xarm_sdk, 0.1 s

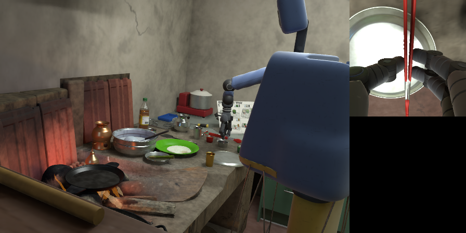R 705 -513 133, -2 -1 -100, 19 -98 0, 5, tips 0 -14 175, 15 13 176, -15 14 176. Base. Camera -500 1250 748, 67 -70 -23, -70 -71 8
arm.set_servo_cartesian([704.7, -512.9, 133.0, 179.9, 1.3, 11.2])
arm.set_gripper_position(30)
arm.move_thumb(0.0, -14.1, 174.6)
arm.move_index(15.2, 13.4, 176.5)
arm.move_middle(-15.2, 14.4, 176.4)
base.move(0.0, 0.0, 0.0)

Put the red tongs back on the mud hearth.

arm.set_servo_cartesian([704.8, -513.7, 132.9, 179.9, 1.3, 11.2])
arm.set_gripper_position(0)
arm.move_thumb(0.0, 3.2, 166.4)
arm.move_index(15.2, -2.6, 168.5)
arm.move_middle(-15.2, 1.2, 170.9)
base.move(4.6, -19.1, 0.1)
